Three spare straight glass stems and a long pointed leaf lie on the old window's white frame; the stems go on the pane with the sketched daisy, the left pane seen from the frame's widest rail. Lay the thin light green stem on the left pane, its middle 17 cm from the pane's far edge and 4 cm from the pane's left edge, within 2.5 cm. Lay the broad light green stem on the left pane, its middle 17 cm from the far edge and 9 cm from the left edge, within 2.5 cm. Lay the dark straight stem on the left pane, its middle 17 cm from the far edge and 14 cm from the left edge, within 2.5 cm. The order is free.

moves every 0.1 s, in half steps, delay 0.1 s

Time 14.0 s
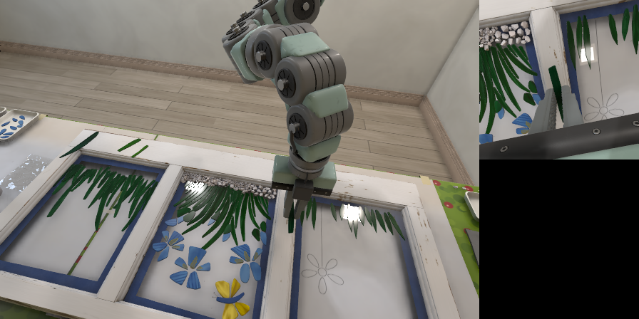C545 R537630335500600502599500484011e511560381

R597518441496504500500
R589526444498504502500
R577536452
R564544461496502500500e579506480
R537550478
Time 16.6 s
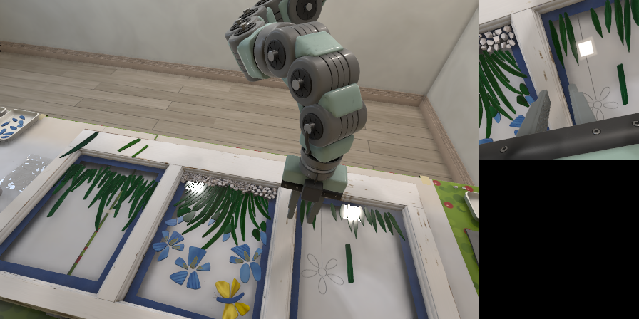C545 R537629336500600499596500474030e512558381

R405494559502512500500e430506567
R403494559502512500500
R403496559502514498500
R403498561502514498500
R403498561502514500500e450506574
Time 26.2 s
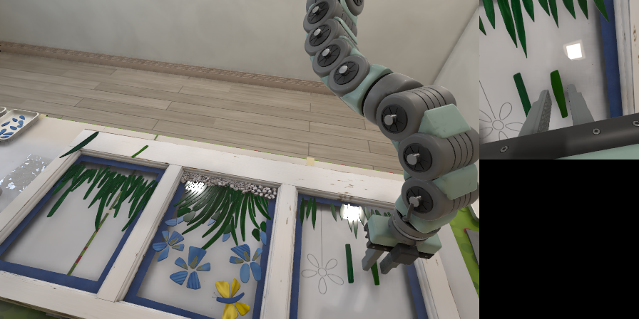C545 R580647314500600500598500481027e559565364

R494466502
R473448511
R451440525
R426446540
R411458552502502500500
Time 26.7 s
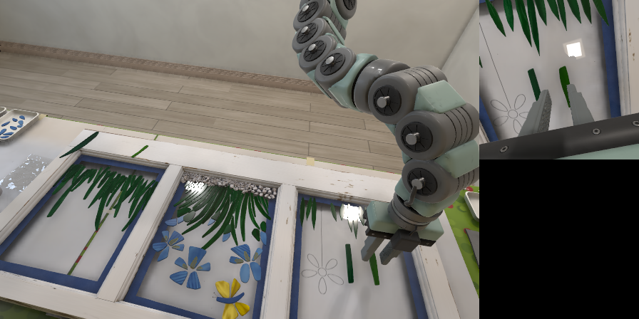C545 R575637316500600499598500481027e550562366

R403472555504504500500e386484538
R401482559504506498500e388480542
R401484557504508498500
R399488561504508500500
R403490559504508500500e413502556
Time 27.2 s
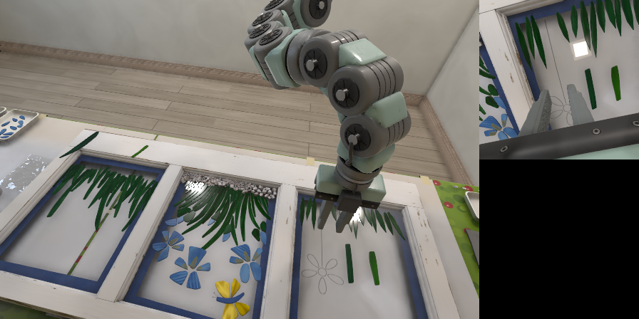C545 R552629330500600498597500477027e521558376

R403492557504508500500e421504556
R401496555504510498500e425506558
R401498557502510498500e428508566
R399498559502510498500e432508569
R401500559502510500500e436496571
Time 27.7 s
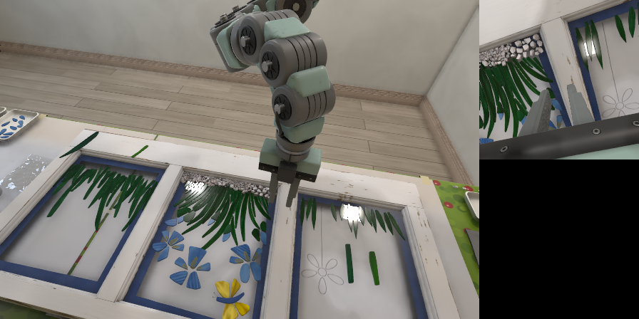C545 R526627344500600499595500470027e500558392

R399500559502510500500e442496573
R401502559502510500500e452508572
R401502557502510500500
R403504555502510500500
R401504557500510500500e462498568
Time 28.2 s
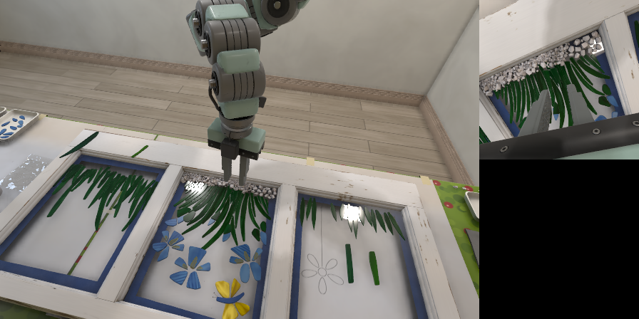C545 R501627360500600500592500462027e486559411

R403504557500510500500e469506566
R403506557500510500500e471504559
R403508555500510502500e477508555
R403508555500508502500e479506551
R405510555500508502500e480502547
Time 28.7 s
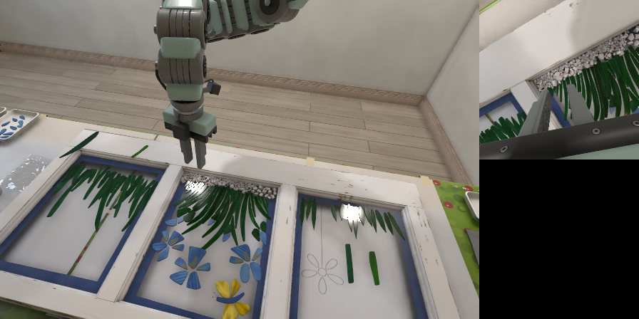C545 R475628374500600500589500454027e477559428

R401512557500508502500e480506539
R403514557500508502500e480508533
R405516555500508502500e480504529
R405518553500506502500e481512521
R417520548500504502500e485514515
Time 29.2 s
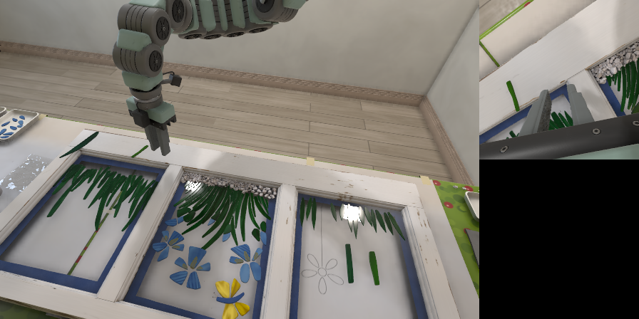C545 R450632389501600500585499447027e472561439

R434524541
R453522528
R469516518
R484508507
hold
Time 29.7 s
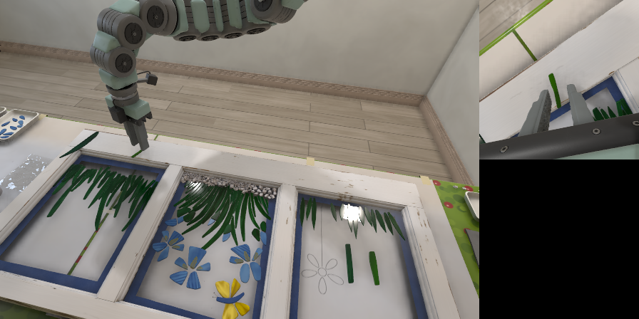C545 R434637398501600500584499446027e468563441

hold
hold
hold
R500514500
R500528500
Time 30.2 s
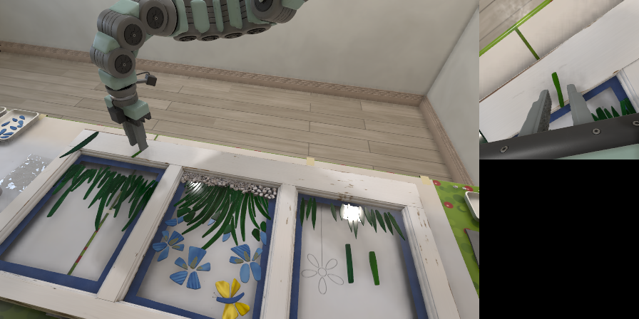C545 R433637399500600500584500446027e468563441

R502528500
R502520500
R500512500
hold
hold
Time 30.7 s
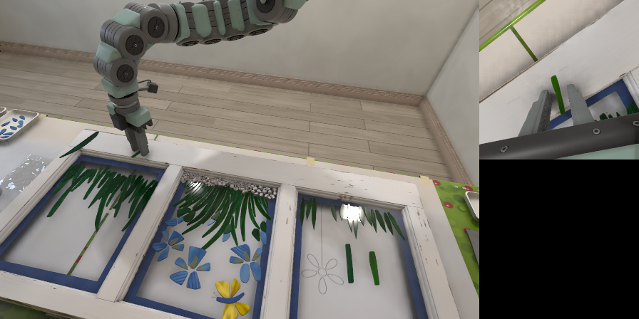C545 R433643399500600500584500446027e469566440

R500502500500500500473
hold
hold
hold
hold
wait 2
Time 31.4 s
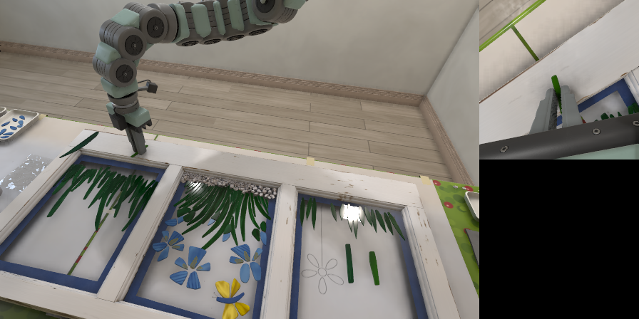C545 R433643399500600500584500446008e469566440

hold
R502496500
R502486500
R500470500
R500454500
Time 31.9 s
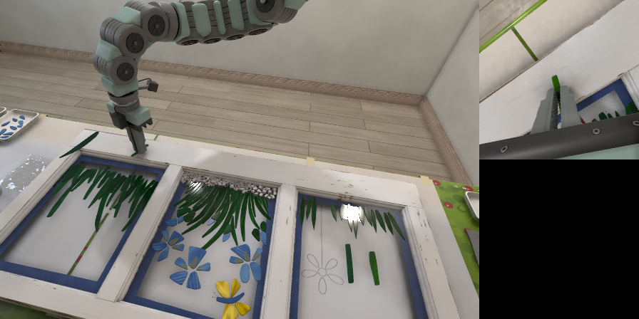C545 R433641399500600500584500446008e469566440

R500458500
R498478500
hold
hold
hold
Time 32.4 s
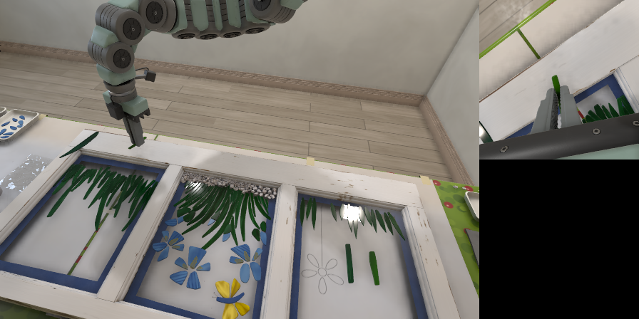C545 R433634399500600500584500446008e468562441

R516494493
R535488482500496500500
R562484467500494500500
R578482456500494498500e517498487
R593482447500492498500e517488481
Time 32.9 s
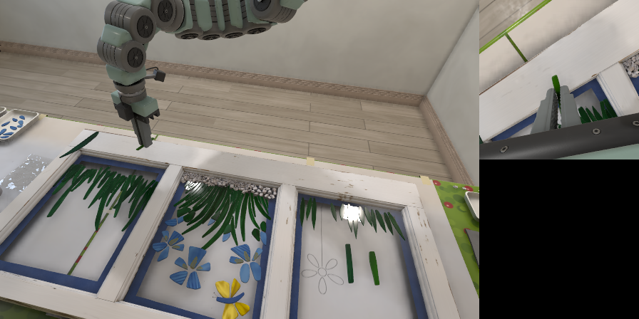C545 R445631393499600500586501449008e471562440

R599486443500492498500e519490473
R603490443500492498500e522502463
R603492443500492496500e522506459
R603492443500492496500e520500453
R603492443500492498500e523494449
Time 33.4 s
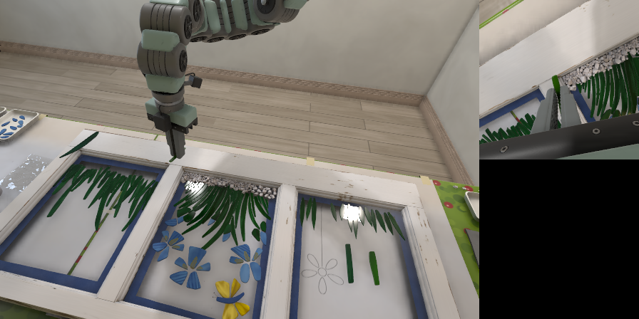C545 R468628380499600500589501454008e476561434

R603492441500490498500e525494447
R603494443500490498500e525494439
R601496443500492498500e529498435
R603496443500492498500e534496432
R603496443500490498500e538496430
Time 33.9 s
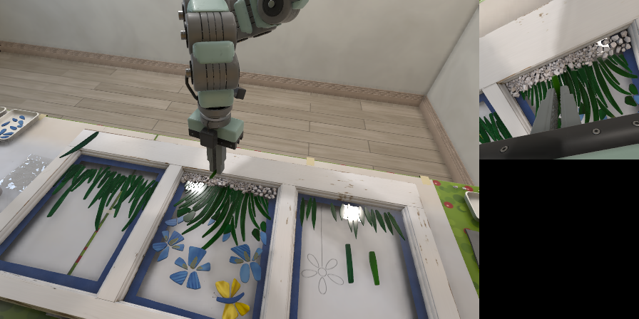C545 R495627365499600501592501461008e483560419

R601496443498490500500e542496428
R601498443498490500500e548498426
R601500445500490498500e554500425
R601500445500492498500e560502425
R601502445498492500500e568502427
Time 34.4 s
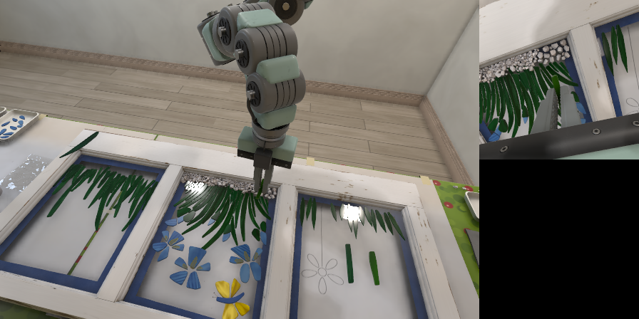C545 R521626350500600501595500470008e494559399

R603502445498492500500e574504432
R601504445498492500500e579504434
R601506443498492500500e585506436
R603506443498492500500e591506441
R601506443498492500500
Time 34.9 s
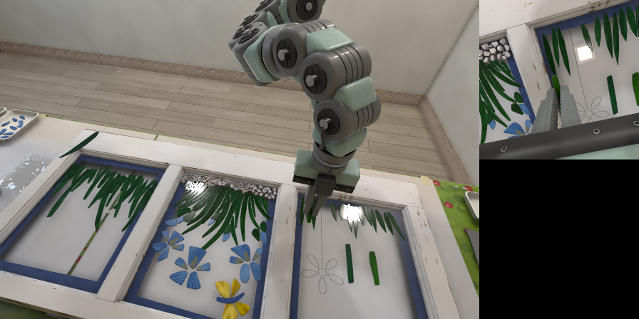C545 R548628336500600501597500477008e514560381

R599508443498494502500
R599514443
R601516443496498500500
R597522443496498500500
R593528447
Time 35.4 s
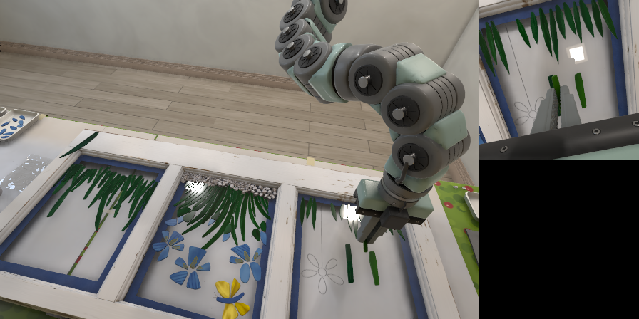C545 R574631321500600502598500481008e543561367

R583534450
R564542461
R543546472
R523546483
R507538490
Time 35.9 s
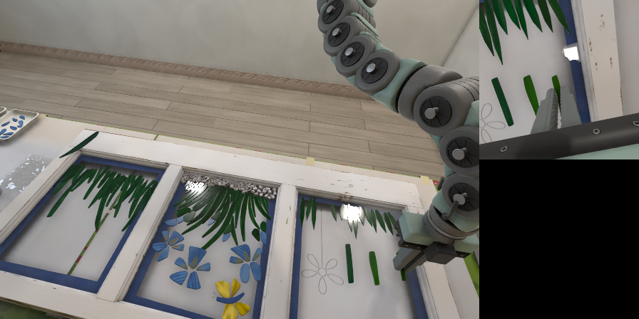C545 R592642312500600501598500481008e570561361

R496526496498500500513
R494510494498500500500
hold
R498502500
hold
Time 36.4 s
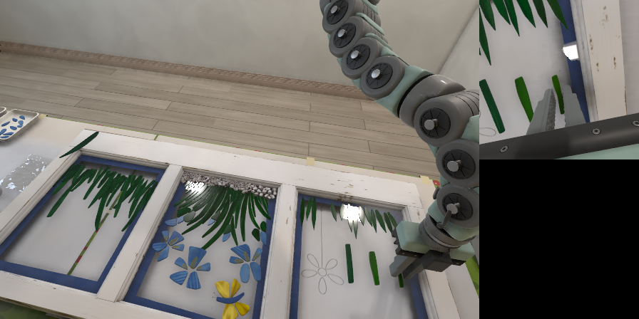C545 R593647311500600500598500481019e573562361

hold
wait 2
R498486500
R498468500500500500540e494484498
R496444498500500500540e486474497
R492426498500500500540e478466495
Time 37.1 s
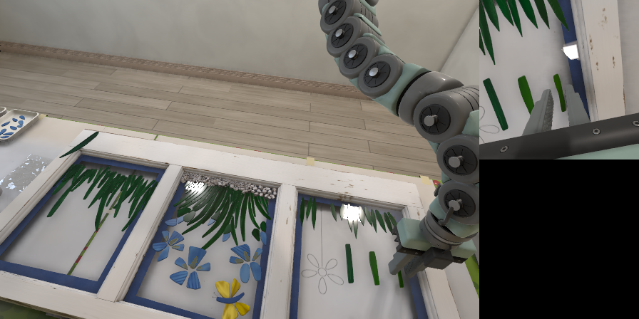C545 R592644311500600500598500481021e572561362

R480414499500500500540e474452493
R474412497500500500540e474444493
R472424499502500500533
R470440498
R476460497e476482491
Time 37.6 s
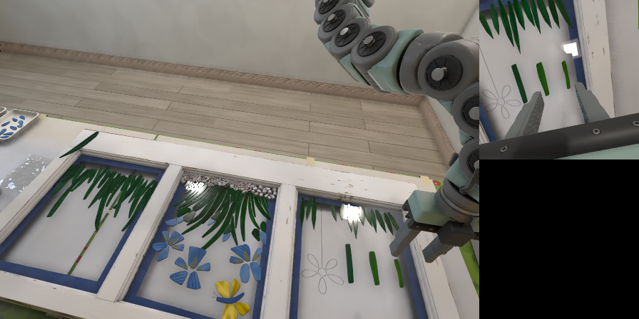C545 R587623311500600499598500481054e564551361

R484474499e484490491
R490488499
hold
R500500500
hold
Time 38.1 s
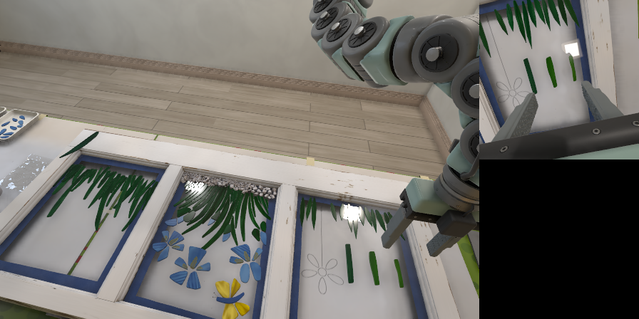C545 R583617311500600500598500481069e560548359

hold
hold
hold
hold
hold
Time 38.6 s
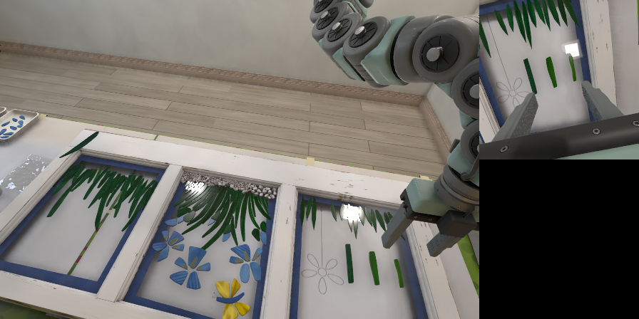C545 R583617311500600500598500481069e560548359

hold
hold
hold
hold
hold
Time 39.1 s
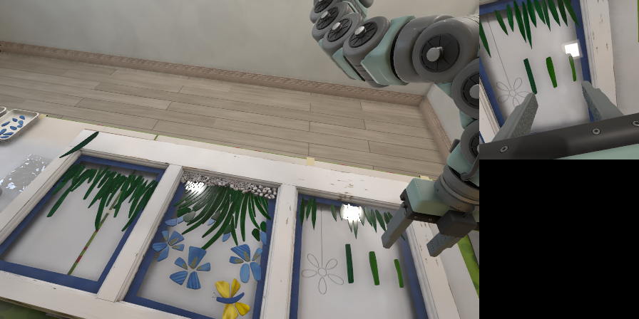C545 R583617311500600500598500481069e560548359

done
